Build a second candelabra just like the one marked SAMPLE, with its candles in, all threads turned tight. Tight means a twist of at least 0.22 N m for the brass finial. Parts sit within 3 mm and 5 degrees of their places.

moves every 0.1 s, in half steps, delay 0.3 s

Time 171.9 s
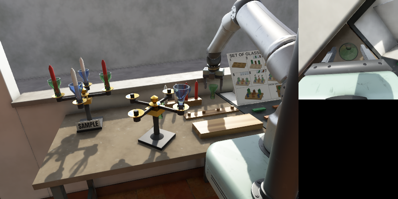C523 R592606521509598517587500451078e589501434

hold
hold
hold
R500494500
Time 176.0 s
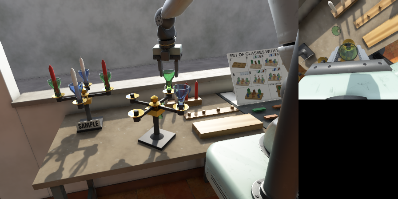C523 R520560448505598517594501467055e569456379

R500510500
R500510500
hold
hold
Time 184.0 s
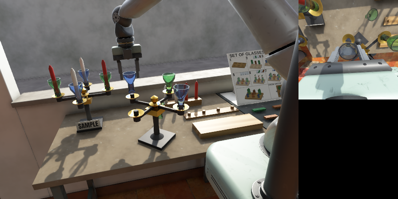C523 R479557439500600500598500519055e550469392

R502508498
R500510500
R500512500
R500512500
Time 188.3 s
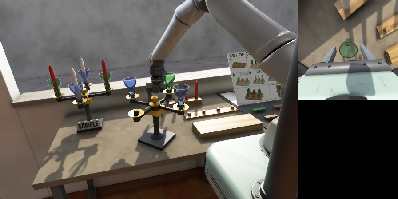C523 R508605469500600500594500467078e551488414

R500500500500500500473
hold
hold
hold
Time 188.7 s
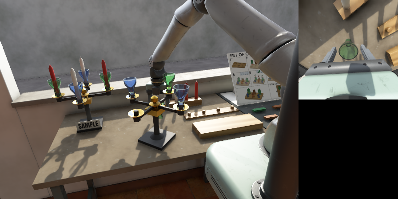C523 R508607469500600500594500467078e550489415

R500494500
R500468500
R500438500
R496410499
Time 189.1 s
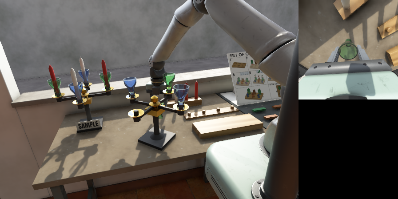C523 R508606469500600500594500467055e550489415

R489392496498500500500
R478386492498498500500
R469390485498498498500
R460400469498498498500
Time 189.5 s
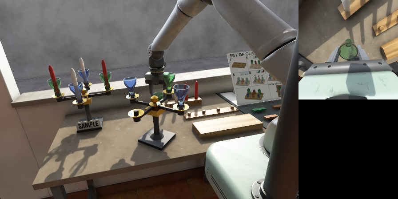C523 R507591469500600500594500467055e553482411

R458408449
R472418428500498500500
R492432412
R500446400502502500500
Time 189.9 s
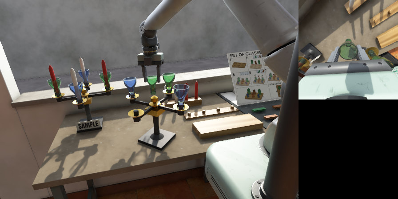C523 R500568463500600499595500469055e555474402

R499458392502502502500
R490470388
R481480388500502500500
R472492389
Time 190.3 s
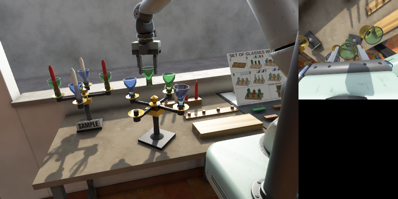C523 R498554443500600501595500468055e559463388

R468500390
R462510393
R462516403
R471526432
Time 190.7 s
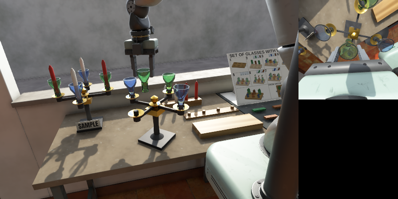C523 R493550418500600501595501468055e564456374

R483530462
R493520483
hold
hold
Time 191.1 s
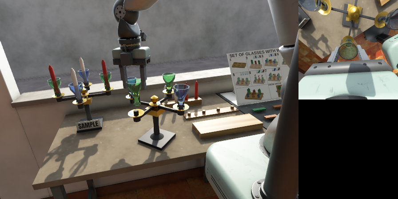C523 R487555400500600501595501468055e562455368

hold
R498500500500500498500
R498504500502500498500
R496508501504500499500
R496510499504500499500
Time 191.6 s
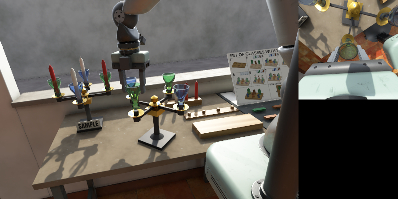C523 R486556399500600501595501468055e561456368

R498512498
R500512500
R502510502
R500510502
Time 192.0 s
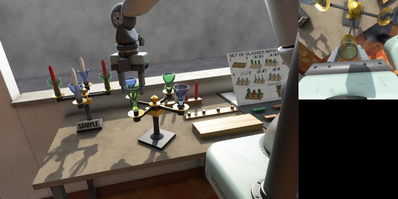C523 R485558399501600503595500468055e559456368

R500510500
R500510500
R500512500
R500512500
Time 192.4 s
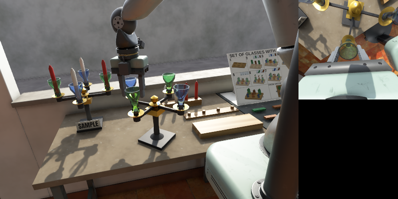C523 R485560399501600503595500468055e558457369

R502510500
hold
hold
R500500500500500500523
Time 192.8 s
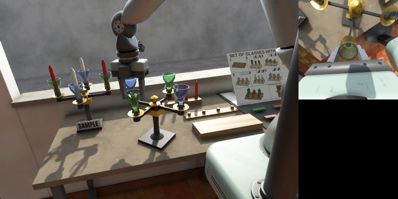C523 R485563399501600503595500468055e557457370

hold
hold
hold
R500498500
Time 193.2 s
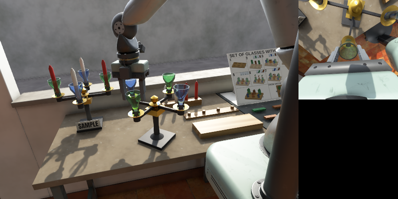C523 R486563399501600503595500468070e557457370

R500476500
R498444502
R502422512
R505414528
R512438557500502500500
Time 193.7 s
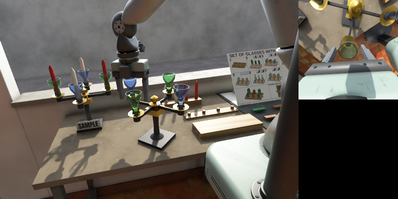C523 R485561399501600503595500468078e558457369

R518474584
R519506602
R518524609
R519528612498500500500e483524562
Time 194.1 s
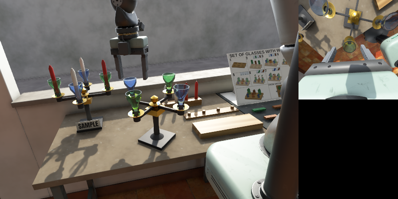C523 R487545405500600503594501467078e563455368

R519526614498500502500e486528566
R521526614e487530563
R522526610500500502500
R528530609
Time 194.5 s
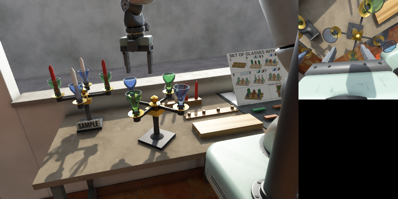C523 R491548429501600502594500467078e560459378

R534536606500500502500
R541542602
R546548597500500500500
R547554591
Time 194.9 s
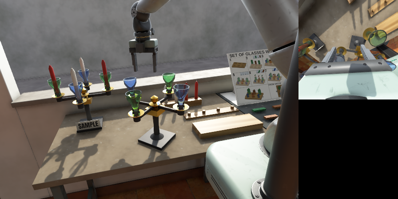C523 R496554454499600501594501467078e557466393

R550560586500500500500
R552562584
R551562580500500498500
R542556563
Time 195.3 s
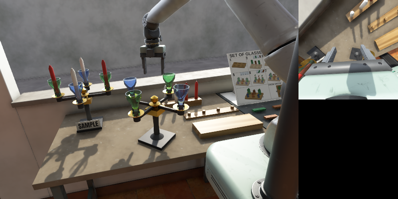C523 R505565475499600501594501467078e557476406

R533544545
R519524525
hold
hold
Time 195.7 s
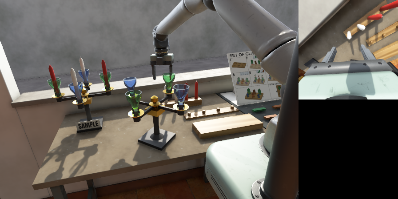C523 R516578492500600500594500467078e559488419

hold
R500522500500500500462
R500546498
R500558498
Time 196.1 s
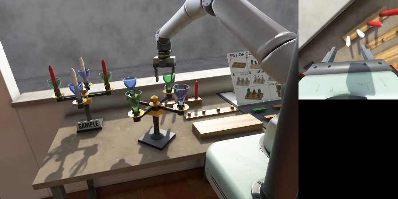C523 R518581495500600500594500467078e559491421

R500556498
R500550500
R500544500
R500526500
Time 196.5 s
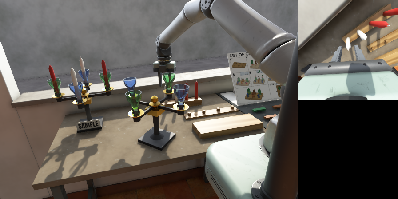C523 R518589495500600500594500467040e558494423

hold
hold
R500500500500500500473
R500500500
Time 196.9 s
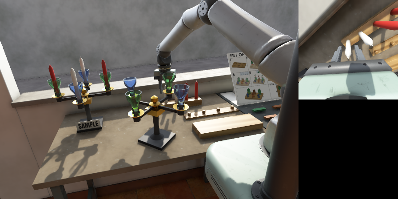C523 R518598495500600500594500467040e557498425

hold
hold
R500494500
R500468500500500500496
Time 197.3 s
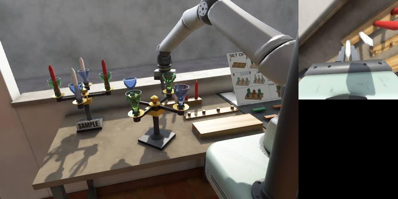C523 R518598495500600500594500467017e557498425

R498436498
R494408491
R486396478
R472400458
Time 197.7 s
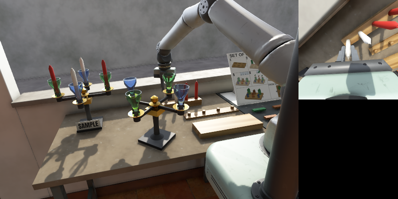C523 R518594495500600500594500467017e557496424

R460412438
R450422428
R447430422
R445434421e497458450
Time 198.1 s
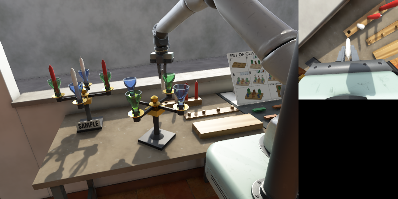C523 R514572488500600500594500467017e558485416

R445432421
R445428425
R445426425
R448422428
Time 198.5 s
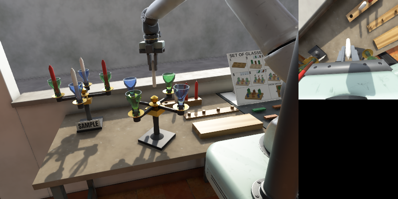C523 R502556471500600501594500467017e557474404

R449420432
R449418434
R452426438
R460454446
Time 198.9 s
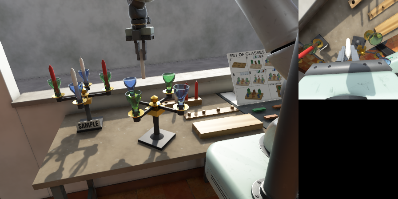C523 R491539455500600500594500467017e555468394

R468490459
R479536475
R490574488
R497580496
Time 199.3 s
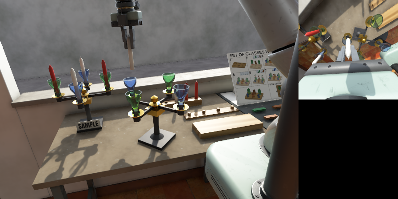C523 R481527442500600500594500467017e553465387

R500562500
R502534500
hold
R500500500
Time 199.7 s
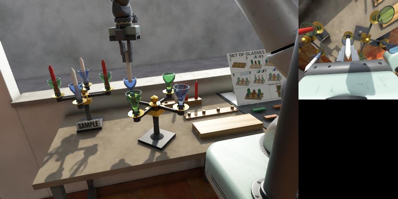C523 R479541439500600500594500467017e551466387

hold
hold
R498504500
R496508503498500498500
R496510503497500496500
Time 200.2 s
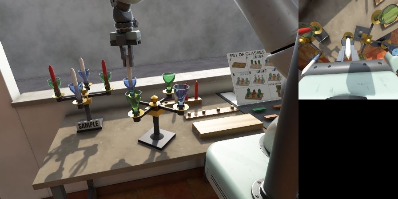C523 R479544439500600500594500467017e551467387

R498510502497500496500
R498510502
R498512502
R500510500
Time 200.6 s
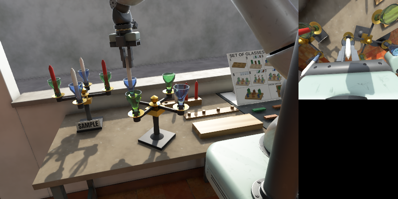C523 R478545440501600499594498467017e549468389

R500510498
R500510500
R500512500
R500512500
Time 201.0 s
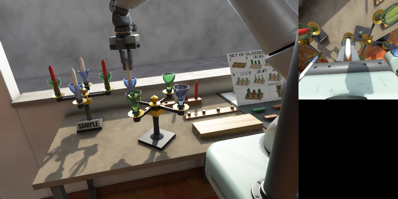C523 R478547440502600498594497467017e548469389

R500512500
R500510500
R500510500
R500512500
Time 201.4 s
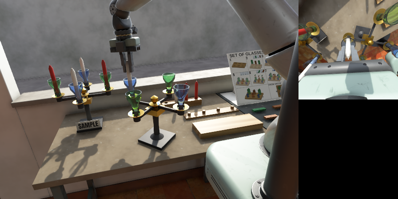C523 R478550440502600498594497467017e548469390

R500510500
hold
hold
R500502500498500500523
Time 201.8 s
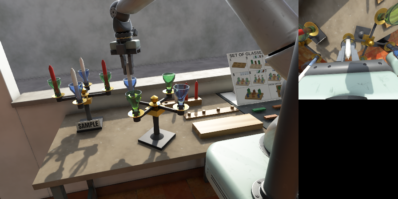C523 R478552440502600498594497467017e548470390

hold
hold
hold
R500486500
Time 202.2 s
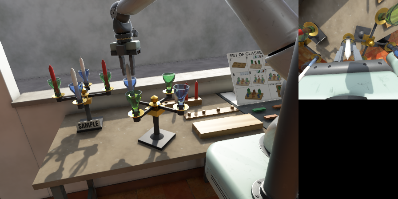C523 R478553440502600498594497467040e548470390

R500458500
R500428500
R502410500
R505418503
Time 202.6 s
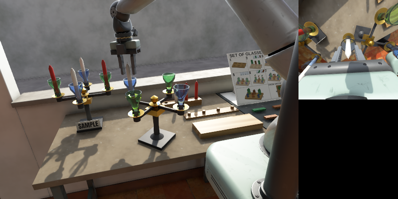C523 R478551440502600497594497467040e548470390

R510446510500498500500
R518486523
R531526537498498500500
R544556551
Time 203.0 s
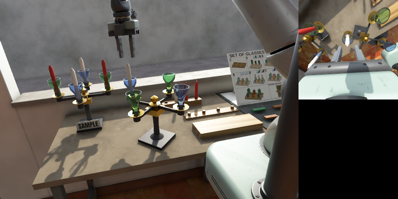C523 R479533441502600498594498467040e550467388

R556568561500500502500
R563568566502500502500
R566564569
R566560573502502500500
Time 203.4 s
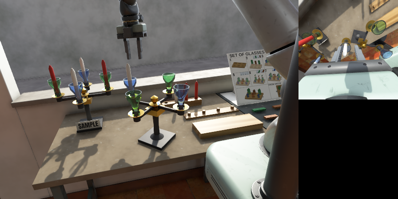C523 R487540450501600497595498469040e552468391

R569556575
R570556572502500500500
R571556574504500499500
R570554572
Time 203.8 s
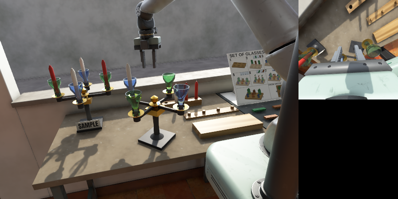C523 R501554465501600498595499468040e556470399

R570554571
R570556571e527536550
R570558569502502502500
R560554560
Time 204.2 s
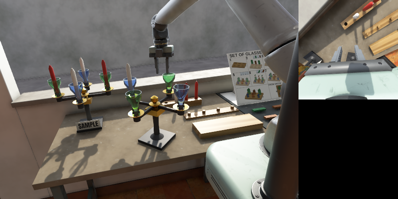C523 R517566482501600500595499468040e560476408

R545544545500500502500
R528530529
hold
R500502502
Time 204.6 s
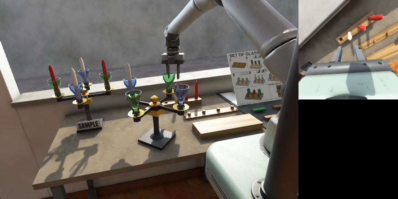C523 R531579496500600500594500467040e565484419

hold
hold
R500520498
R500544498
R500556500
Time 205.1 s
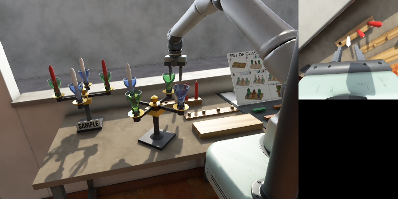C523 R533581498500600500594500467040e567488422

R500556500
R500552498
R502544498
R502524500
